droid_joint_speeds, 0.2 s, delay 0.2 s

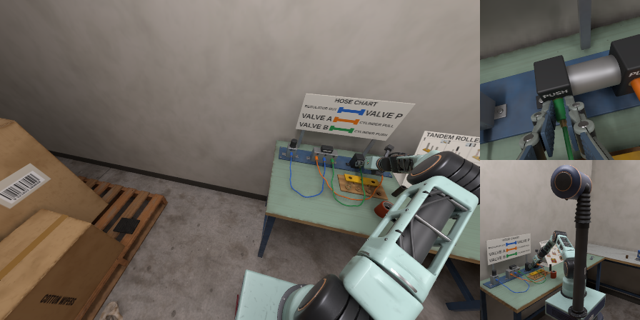R joints 39 68 12 60 -137 -21 -74, 766 -349 66, 69 0 -72, 0 -100 1, 14. Torso joints 427. Base. Head 14 45. Camera 1 155 716, 69 17 -70, 25 -97 0

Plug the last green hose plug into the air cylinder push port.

[-0.06, 0.07, -0.08, -0.17, -0.02, -0.12, 0.11, 0.82, 0.000, 0.000, 0.000, 0.00, 0.00, 0.00]
